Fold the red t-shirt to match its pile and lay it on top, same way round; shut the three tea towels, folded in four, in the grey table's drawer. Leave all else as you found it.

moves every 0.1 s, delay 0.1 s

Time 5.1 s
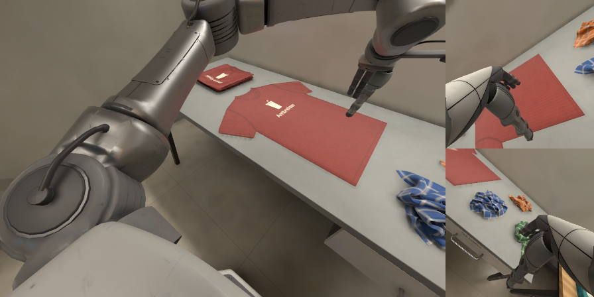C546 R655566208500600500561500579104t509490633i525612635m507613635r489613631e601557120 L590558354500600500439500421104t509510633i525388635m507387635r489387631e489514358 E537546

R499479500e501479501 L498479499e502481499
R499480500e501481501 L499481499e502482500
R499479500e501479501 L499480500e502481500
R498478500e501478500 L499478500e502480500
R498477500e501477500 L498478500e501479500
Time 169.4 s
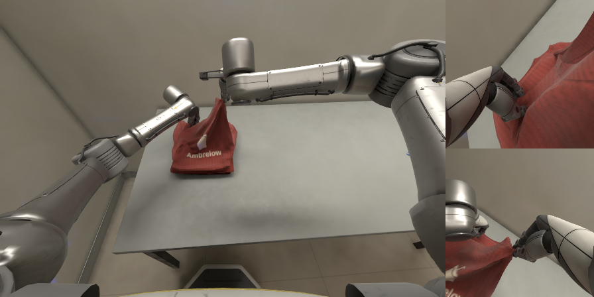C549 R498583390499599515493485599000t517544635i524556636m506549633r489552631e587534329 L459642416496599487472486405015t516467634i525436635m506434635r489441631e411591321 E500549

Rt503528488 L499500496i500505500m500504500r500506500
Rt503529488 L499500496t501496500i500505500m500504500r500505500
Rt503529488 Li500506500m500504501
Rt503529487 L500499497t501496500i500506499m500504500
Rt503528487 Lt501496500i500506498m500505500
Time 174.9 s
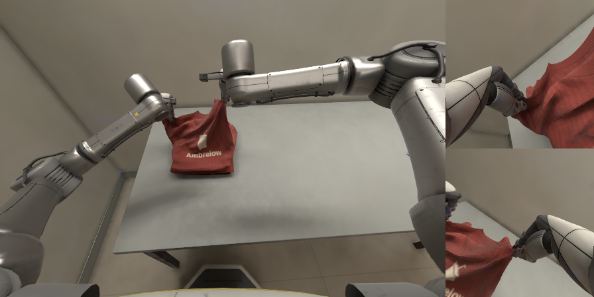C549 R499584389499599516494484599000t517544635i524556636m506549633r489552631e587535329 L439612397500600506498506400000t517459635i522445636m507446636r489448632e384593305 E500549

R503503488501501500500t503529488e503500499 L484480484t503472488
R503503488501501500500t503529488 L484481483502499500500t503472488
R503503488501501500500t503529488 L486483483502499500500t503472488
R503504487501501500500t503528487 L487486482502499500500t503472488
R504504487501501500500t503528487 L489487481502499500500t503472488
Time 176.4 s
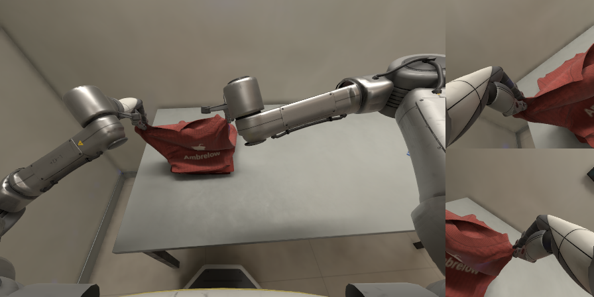C549 R502591368499597523498477597000t517544635i524556636m506548633r489552631e592540328 L423598367500598520501520402000t517459635i522445636m507446636r489448632e361591281 E500549

R503506479501500500500t503528487 L500501473502500501500t503472488
R503507478501500499500t503528487 L501503472502500500500t503472488
R502506479501500500500t503528487 L504501475503501500500t503472488e505518482
R502505484501500500500t503529488 L507496485504502501500t503472488e539555493
R502503490t503529488 L505498490503500501500t503472488e578586501
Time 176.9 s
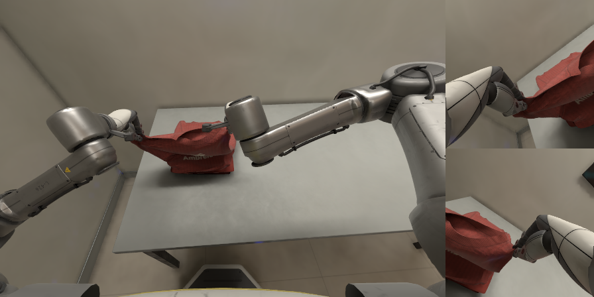C549 R503595358499597525498475597000t517544635i524556636m506548633r489552631e593544329 L424599355500597526500526403000t517459635i522445636m507446636r489448632e365604272 E500549

R503503494t503529488 L499507489499498500500t503472488e586580501
R502501496t503529487 L497508491497498500500t503472488e554543500
Rt503528487 L499503495t503472488
Rt503528487 Lt503472488
Rt503528488 Lt503472488
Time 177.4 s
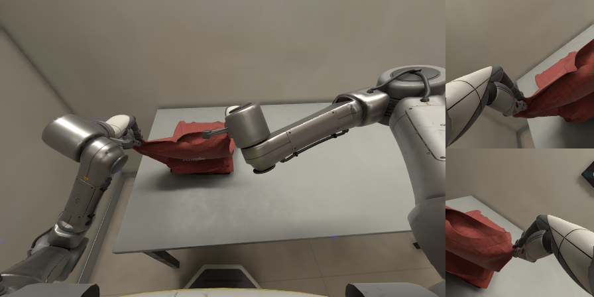C549 R503596356499597525498475597000t517544635i524556636m506548633r489552631e592545328 L423601352500597525502525403000t517459635i522445636m507446636r489448632e387625271 E500549

Rt503529488 Lt503472488
Rt503529488 Lt503472488
R502499500t503529488 L502499500t503472488
Rt503528487 Lt503472488
Rt503528487 Lt503472488
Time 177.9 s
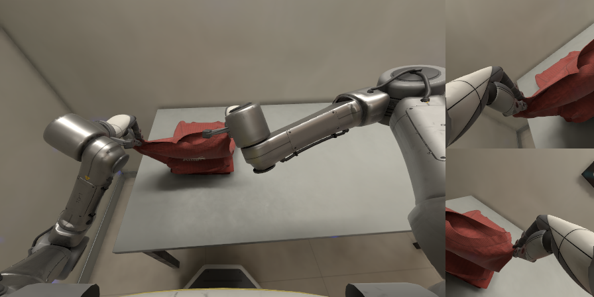C549 R503596356499597525498475597000t517544635i524556636m506548633r489552631e592545328 L423601352500597524502524403000t517459635i522445636m507446636r489448632e388625271 E500549

Rt503528487 Lt503472488
Rt503529488 Lt503472488
Rt503529488 Lt503472488
Rt503529488 Lt503472488 B498500500
Rt503529487 Lt503472488 B490500500
Rt503528487 Lt503472488 B476500501
Rt503528487 Lt503472488 B461500501
Rt503528488 Lt503472488 B450499501
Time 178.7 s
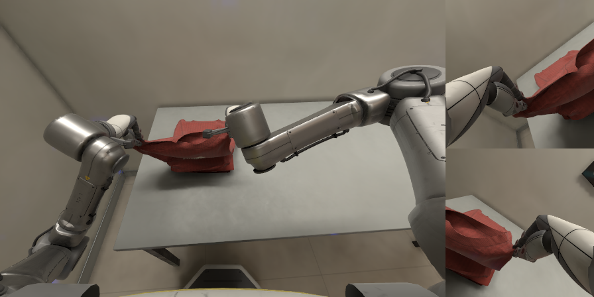C549 R503597355499597524498476597000t517544635i524556636m506548633r489552631e592544323 L423601351500597524502524403000t517459635i522445636m507446636r489448632e388624266 E500549

Rt503529488 Lt503472488 B443499502
Rt503529488 Lt503472488 B440499502
Rt503529488 Lt503472488 B442500502
Rt503528487 Lt503472488 B448500502
Rt503528487 Lt503472488 B459499501
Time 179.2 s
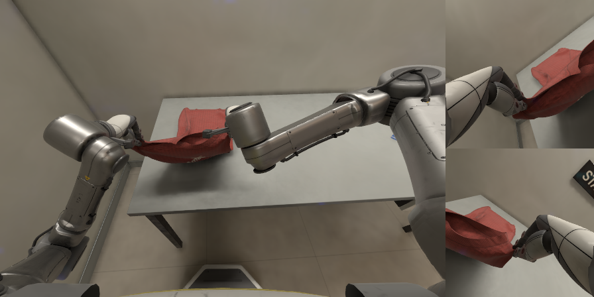C549 R503596357499597525498475597000t517544635i524556636m506548633r489552631e592545327 L423601352500597525502525403000t517459635i522445636m507446636r489448632e388625270 E500549

Rt503528487 Lt503472488 B472499500
R502501502t503529488 Lt503472488 B487500500
Rt503529488 Lt503472488
Rt503529488 Lt503472488
Rt503529487 Lt503472488
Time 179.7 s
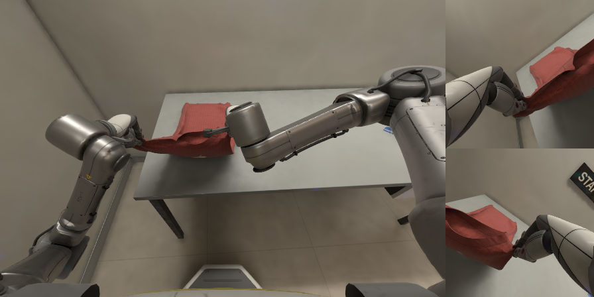C549 R503597357499597525498475597000t517544635i524556636m506548633r489552631e592545329 L423601353500597524502524403000t517459635i522445636m507446636r489448632e388625272 E500549

Rt503528487 Lt503472488
Rt503528487 Lt503472488
Rt503528488 Lt503472488
Rt503529488 Lt503472488
Rt503529488 Lt503472488
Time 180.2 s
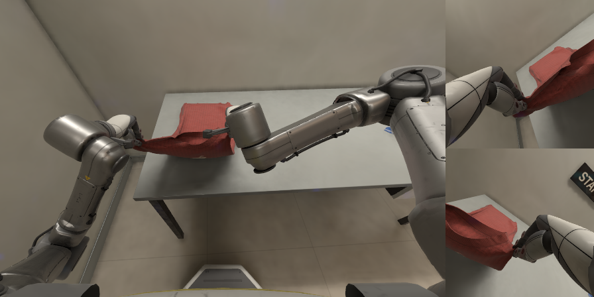C549 R503596356499597525498475597000t517544635i524556636m506548633r489552631e592545329 L423601352500597525502525403000t517459635i522445636m507446636r489448632e388625272 E500549

Rt503529488 Lt503472488
Rt503528487 Lt503472488
Rt503528487 Lt503472488
Rt503528487 Lt503472488
Rt503529488 Lt503472488
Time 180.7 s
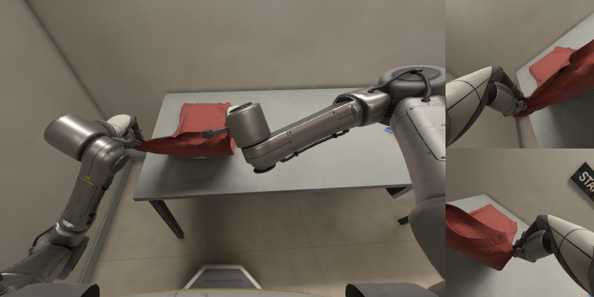C549 R503596356499597525498475597000t517544635i524556636m506548633r489552631e592545328 L423601352500597524502524403000t517459635i522445636m507446636r489448632e388625271 E500549

Rt503529488 Lt503472488
Rt503529488 Lt503472488
Rt503528487 Lt503472488
R501500498t503528487 L501500498t503472488
R501504495t503528487 L501503496t503472488
R501508491t503529488 L501507493501500500500t503472488e515513491
R501513487501500500500t503529488 L501512491t503472488e545529487
R502517485t503529488 L501515489501500500500t503472488e570536486
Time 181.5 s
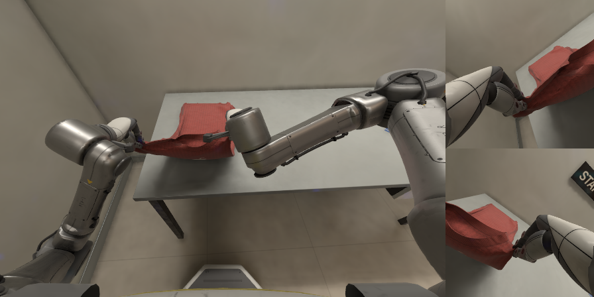C549 R504600353499597525498475597000t517544635i524556636m506548633r489552631e592548328 L424604350500597525502525403000t517459635i522445636m507446636r489448632e396631267 E500549

R503519485501500500500t503529488 L502517488501500501500t503472488e576531485
R502519485t503528487 L502518488501500501500t503472488e572523484
R501519485501501500500t503528487 L501518488501500501500t503472488e566516484
R501519485t503528487 L501518488t503472488e559510484
R501520486501500500500t503529488 L500518489501500501500t503472488e547506482
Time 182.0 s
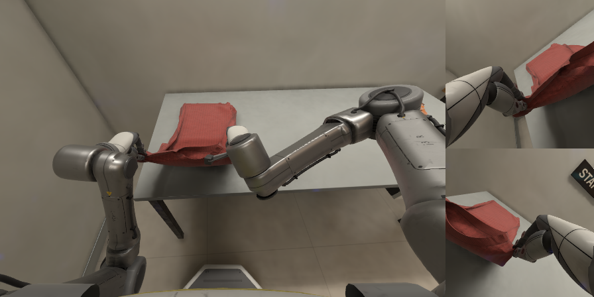C549 R504609347499596527499473596000t517544635i524556636m506548633r489552631e590555329 L424613345501596527501527404000t517459635i522445636m507446636r489448632e426641260 E500549

R501519487501500500500t503529488 L500518490t503472488e531504478
R501520486501500500500t503529488 L500518490501499501500t503472488e512504474
R501520487501500500500t503529487 L500518490t503472488e494505469
R500520488501500500500t503528487 L500518490501500500500t503472488e484504467
R500520488t503528487 L500518491t503472488e481503467
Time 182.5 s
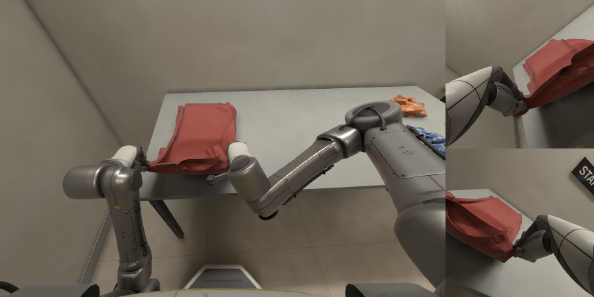C549 R505621340499596529499471596000t517544635i524556636m506548633r489552631e588567327 L424624340499596529501529404000t517459635i522445636m507446636r489448632e437645243 E500549

R501521489501501500500t503529488 L501518491502500500500t503472488e481501467
R501521489t503529488 L501519492t503472488e481500467
R501520489501500500500t503529488 L501519492t503472488e480498469
R501520490502500500500t503529487 L500518492502501500500t503472488e480496470
R501521490502500500500t503528487 L500518492t503472488e481495471
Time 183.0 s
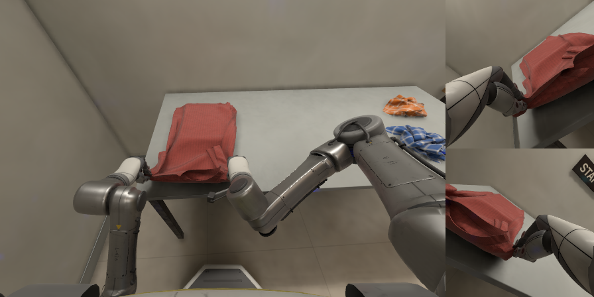C549 R505631335499595531499469595000t517544635i524556636m506548633r489552631e586575326 L424633337499595531501531405000t517459635i522445636m507446636r489448632e428644229 E500549

R500522490t503528487 L500519492502500500500t503472488e481494473
R500522491501500500500t503529488 L500519493t503472488e481494475
R501522491501500500500t503529488 L501519493t503472488e482494479
R501522492501500500500t503529488 L501519494502500499500t503472488e485493480
R501520492501500500500t503529487 L500518494t503472488
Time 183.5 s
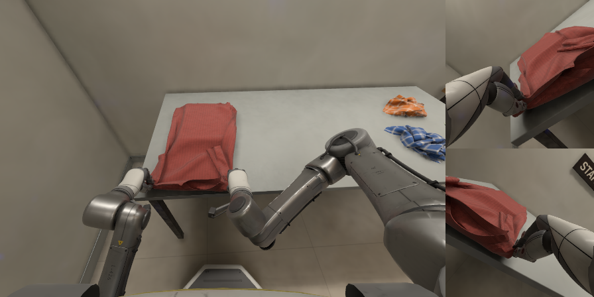C549 R505645331500594533499467594000t517544635i524556636m506548633r489552631e584585323 L424645333499594533501533406000t517459635i522445636m507446636r489448632e417641213 E500549

R501516494501500500500t503529487 L500514495t503472488
R501511496t503529487 L501510496501500500500t503472488
R500506497t503529487 Lt503472488
Rt503529487 Lt503472488
Rt503529487 Lt503472488
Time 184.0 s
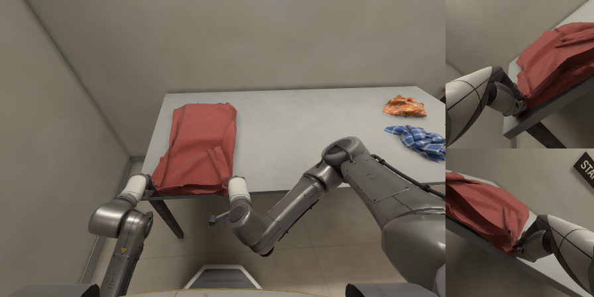C549 R505650329500594534499466594000t517544635i524556636m506548633r489552631e583590321 L425649332499594534501534406000t517459635i522445636m507446636r489448632e418640209 E500549

Rt503529487 Lt503472488
Rt503529487 Lt503472488
R501499500501500500500t503529487 Lt503472488
R500499500t503529487 L499499499t503472488
Rt503529487 Lt503472488
Rt503529487 Lt503472488
Rt503529487 Lt503472488
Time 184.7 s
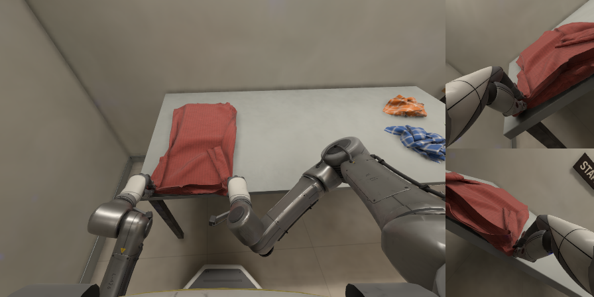C549 R505650329500594535499465594000t517544635i524556636m506548633r489552631e583590321 L424649332499594534501534406000t517459635i522445636m507446636r489448632e418640209 E500549

Rt503529487 Lt503472488
Rt503529487 Lt503472488
Rt503529487 Lt503472488
Rt503529487 Lt503472488
Rt503529487 Lt503472488
Rt503529487 Lt503472488
Rt503529487 Lt503472488
R500499498502500500500t503529487 L500499499502500500500t503472488
R500500498504500500500t503529487e495501501 L500500498505500500500t503472488e496497492
R500501497508500500500t503529487e495508497 L500500497508500500500t503472488e494494484
R500500497511500500500t503529487e498518490 L499500496511500500500t503472488
R500501496513500500500t503529487e500525485 L500500496513500500500t503472488e507493477
R501502496514500501500t503529487e501526483 L501501495514500500500t503472488e507493478
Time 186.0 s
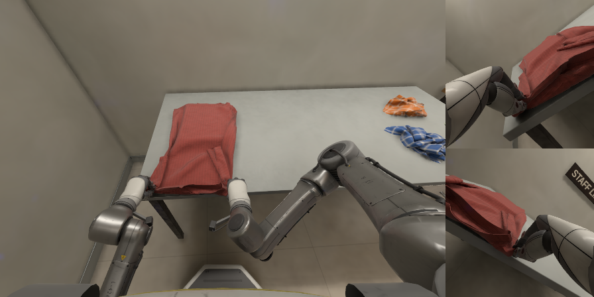C549 R505650329500589546499454589000t517544635i524556636m506548633r489552631e582596317 L424649332500589546501546411000t517459635i522445636m507446636r489448632e419637201 E500549

R501503496514500501500t503529487e500523484 L500501496514501501500t503472488e512494480
R501503496514500500500t503529487e501523483 L500502496514501501500t503472488e521496483
R501502497514500500500t503529487e503524480 L500502496514500500500t503472488e527498486
R501502497514500500500t503529487e504523479 L500502496514500500500t503472488
R501503497514500500500t503529487e502521480 L500501497514500500500t503472488
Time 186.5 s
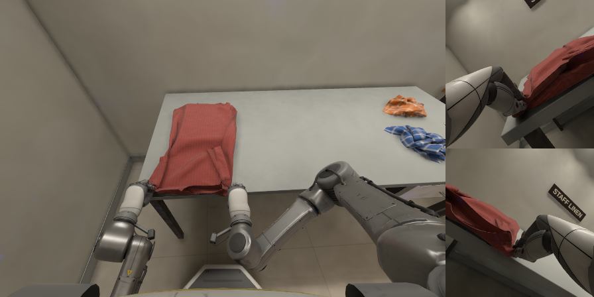C549 R505650328500575567499433575000t517544635i524556636m506548633r489552631e582609308 L424649331499574567500567426000t517459635i522445636m507446636r489448632e429634192 E500549

R500503497514500501500t503529487e501518482 L500501497514500500500t503472488
R500502497512500501500t503529487e500515486 L500501497512500500500t503472488
R500501497510500500500t503529487 L499501497510500500500t503472488
R500501498506500500500t504529487e500506494 L499501498506499500500t503472488
Rt504529487 Lt503472488
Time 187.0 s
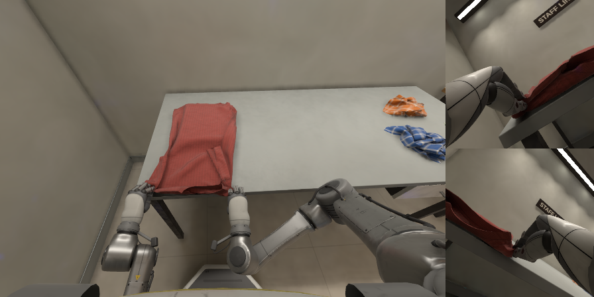C549 R505651328500559581500419559000t517543635i524556636m506548633r489552631e582615302 L424649330499559581500581441000t517459635i522445636m507446636r489448632e439634191 E500549

Rt504529487 Lt503472488
Rt504529487 Lt503472488
Rt504529487 Lt503472488
Rt504529487 Lt503472488
Rt504529487 Lt503472488
Rt504529487 Lt503472488
Rt503527488i497482492m500499499 Lt503473489i499517493m499507496
Rt501514493i500494497m501508501r500508501 Lt501486494i501507497m499499498r500492501
Rt498494498i501510500m501516503r500516501 Lt499505498i503488501m500486500r500482501
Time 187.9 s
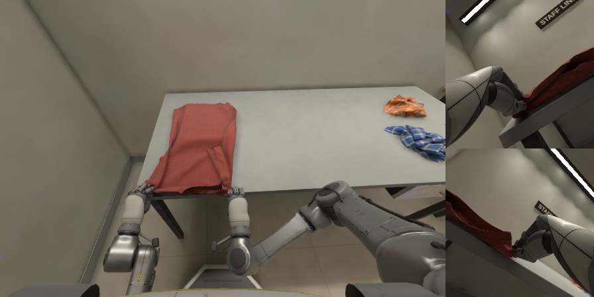C549 R505651328499558581500419558000t517543635i526556636m506550633r489554631e582616301 L424650330499558581500581442000t517458634i523444636m507445635r489446632e439634191 E500549

Rt497483499i500519499m501528504r500519500 Lt497516500i501486499m500484500r500478500
Rt497479501i500521500m500519502r500511499 Lt497519501i501482499m500483500r500485499
Rt498487501i499512500m500510500r500510500 Lt498512501r500492499
Ri499503500m500502499 Lt499503500m500495500
Li500499500
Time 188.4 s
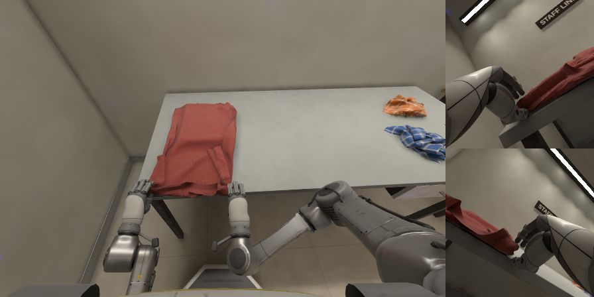C549 R505651328499558581500419558035t514525634i525577636m507575636r489574631e582616301 L424650330499558581500581442034t514475634i525424635m507425635r489424631e439634191 E500549

hold
Rt500501500
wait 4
R500499498 L501499498
R501499493e503504494 L501499494
R501499487e504508488 L501499489
R502499481e505512484 L501499483
R502500479e506513481 L500499480
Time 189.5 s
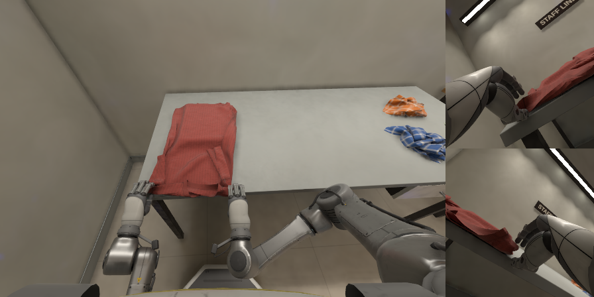C549 R506651324499558581500419558034t514526634i525576636m507576635r489576632e583619297 L424650327499558581500581442034t514475634i525424635m507424635r489424631e440632187 E500549

R502500480e507514479 L500498481
R502498483e509512478 L499496483
R503492486497500500500e512509480 L498493484497500500500
R505486489494500500500e515505482 L498488486494501500500
R506481492493500500500e517503483 L497484488493501500500
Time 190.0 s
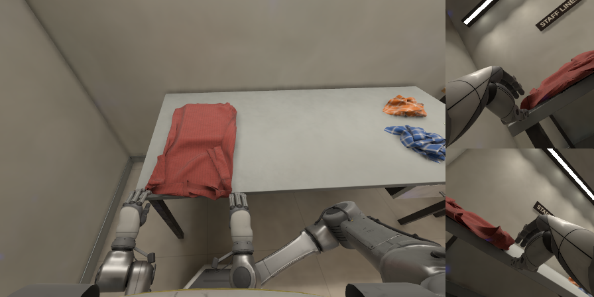C549 R507649316499561579500421561034t514526634i525576636m507576635r489576632e588624286 L423648318499561580501580439034t514475634i525424635m507424635r489424631e438627179 E500549

R506480495494499500500e516503484 L496482492493500499500
R507481498495499500500e515502485 L496484496494500500500
R507483501495499500500e514501485 L496485500495501500500
R507485503495499500500e513500485 L496485502495501500500
R507485505496499500500e512501485 L495486503495501500500
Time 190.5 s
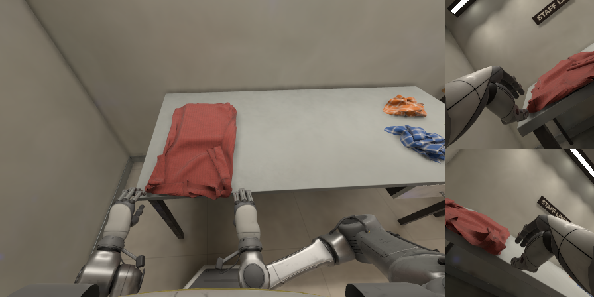C548 R510640314499570571499429570034t514526634i525576636m507576635r489576632e596625278 L421640316500570572500572430034t514475634i525424635m507424635r489424631e426625177 E500549

R507485506496499500500e511501485 L495486505495501500500
R507485507495499500500e510501485 L495486506495500500500
R508486509495500500500e510500487 L495487508494500501500
R509486511496500500500e509499491 L495487509494501501500
R509486513496499500500 L494487512495501500500e472505522
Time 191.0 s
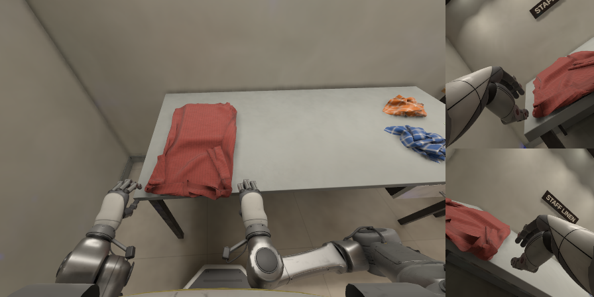C548 R514633318498577564498436577034t514526634i525576636m507576635r489576632e602625272 L419633319501577564499564423034t514474634i525424635m507424635r489424631e410626184 E500549

R509487514495499500500 L494487514495500500500
R509487517495499500500 L494487516495500500500
R510488519495499500500 L493487518495501501500
R510489521495500500500 L493487521495501501500
R510489523495500500500e510483516 L493488523494501500500
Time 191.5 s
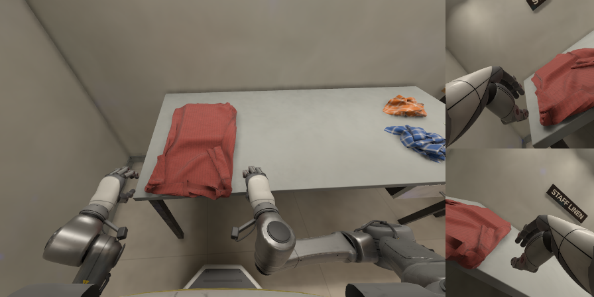C549 R519627327497583556496444583034t514526634i525576636m507576635r489576632e607619277 L415627328501582557497557418034t514474634i525424635m507424635r489424631e395628200 E500549

R510489525495499500500e512480518 L493489526494501500500
R510491526496499500500e512480515 L493490527495500500500
R509493522497500500500 L494492523496500500500
R507494515498500500500 L496493516
R503496506 L498496507
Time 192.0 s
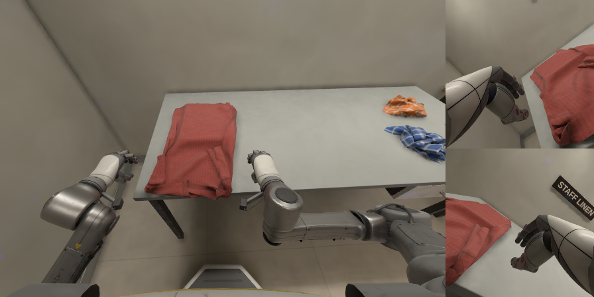C549 R524623340497587548496451587034t514526634i525576636m507576635r489577632e612610283 L412623340502587548497548413034t514474634i525424635m507424635r489424631e382627219 E500549

hold
hold
hold
hold
hold
hold
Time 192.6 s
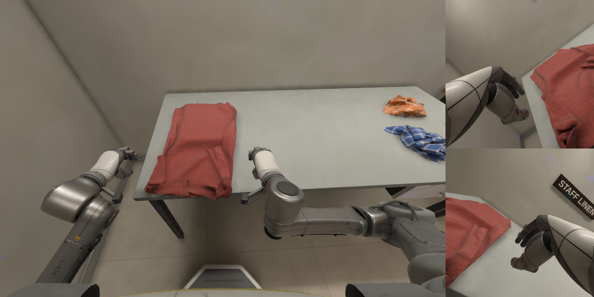C549 R524622341497588548495452587034t514526634i525576636m507576635r489577632e612610284 L412622342502587549497549413034t514474634i525424635m507424635r489424631e382627220 E500549

hold
R495499503498499499500t501503500i500497500m500498500r500497500 L504500504497501500500t500497500i500502500m500502500r500503500
R489499507495498499500t501507500i500493500m500494500r500494500 L508500509495501501500t501494500i500506500m500506500r500506500
R482499512493498499500t502509500i500490500m500491500r500491500 L512500515493501501500t501491500i500509500m500509500r500509500
R477500514491497499500t501507500i500494500m500490500r500493500e479495527 L515500517491501501500t502490500i500510500m500510500r500510500
R475499515490497499500t501504500i500494500m500495500r500494500 L517500516490502501500t501496500i500505500m500505500r500505500
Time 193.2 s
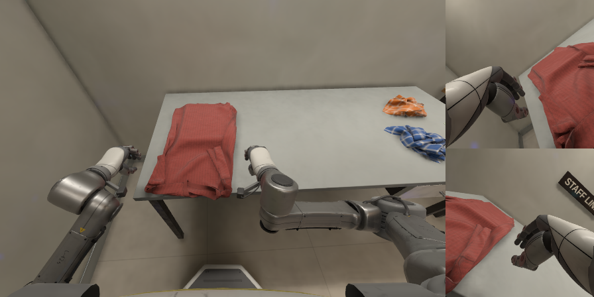C549 R520623344497590543493457590021t515532634i525569636m507570635r489570632e608610289 L415623345502590543495543410023t515469634i525430636m507430635r489430631e381627229 E500549

R476499513490496499500t501504500i500495500m500496500r500495500 L518500514489502500500t501496500i500504500m500504500r500504500
R477500509490496499500t500506498i500495498m500498499 L518501512489502500500t500497499i500503499m500501499
R477499506490496499500t500501500i500498500m500499500 L517501509490502501500t501489497i499507498m500503499
R478500503491496499500t500500501m500499500e480495519 L517503506491502501500t500501500i499500500m500499500
R479502500492496499500t500499501e482495516 L517504503492502501500t500495499i499503500m500502500
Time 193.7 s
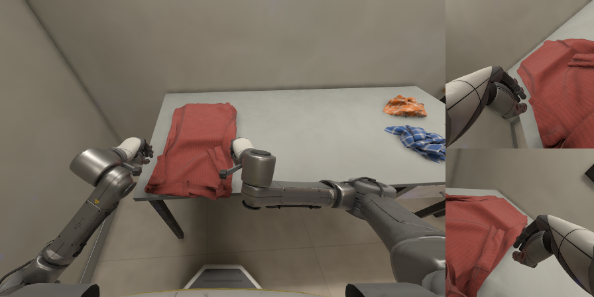C549 R506624349497597523485477596008t517539634i525562635m507563635r489563632e594607303 L425625352501597523492523403002t517457633i524440634m507437634r489437631e380626253 E500549

R479506499493496499500e483498511 L518507501493503500500t499504502i501497501m500500501
R479509498494495499500e483500508 L517510500493504500500t500498500i500501500m500501500
R480514498494495499500e485502506 L517514499493504501500t499504501i501498500
R481517498494495499500e486502505 L517516498494503501500i500499500
R481519497493495499500 L517519497494503501500
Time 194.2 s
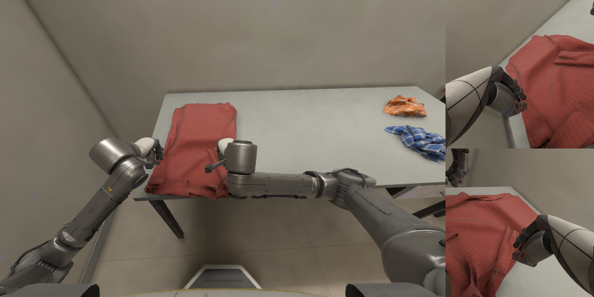C549 R495629349498600510477490597007t517539635i525562636m507562635r489563632e585607308 L434631352501600510486510402005t517460634i525439635m507438635r489437631e384626261 E500549

R482520496494495499500 L516519495494503501500t500501500
R486517496495496499500 L513516494495503500500
R490513497497497500500 L510512494496502500500
R495506498 L506507496
hold
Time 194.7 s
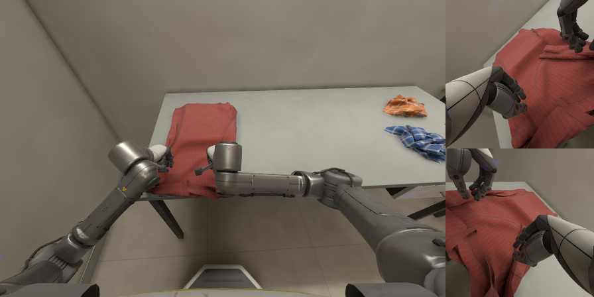C549 R487638347500600500470500595007t517539635i525562636m507562635r489563632e580609308 L440640349500600501481500402007t517462634i525438635m507438635r489437631e387628262 E500549

R501499499500500500500
hold
hold
hold
R501502499 L501501499
R501504498 L502504498
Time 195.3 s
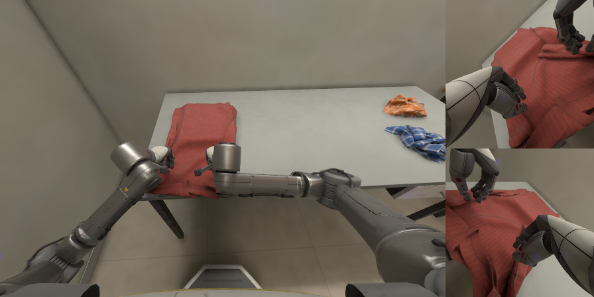C549 R487639347500600500470500595007t517539635i525562636m507562635r489563632e580609308 L440640350500600501481501402007t517462634i525438635m507438635r489437631e387628261 E500549

R500507497 L503507497
R500509497 L503509497
R500510496 L503510497
R500510496 L504510496
R500510495 L503510495
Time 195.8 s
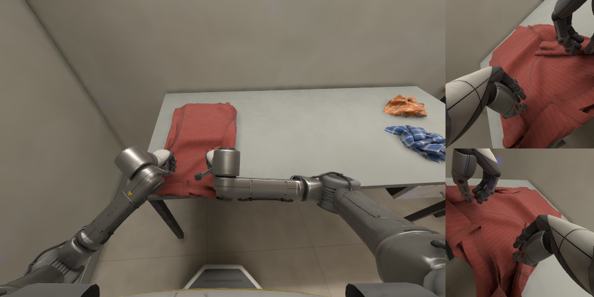C549 R486644346500600500470500595007t517539635i525562636m507562635r489563632e580611306 L442646348500600500481500402007t517462634i525438635m507438635r489437631e388629258 E500549

R501510495 L503509495
R501509495 L503508495
R501509495 L502509495
R501510494e502502497 L501509494
R501510493 L502508493
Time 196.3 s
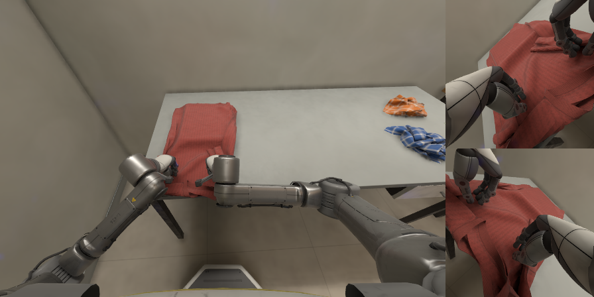C549 R486649344500600500470500595007t517539635i525562636m507562635r489563632e580614304 L442650346500600500481500402007t517462634i525438635m507438635r489437631e389631255 E500549

R501507493 L502506493
R501504492 L501504492
R501502491 L501502491
R502501489501500500500 L501500490501500500500
R502500489 L501499489
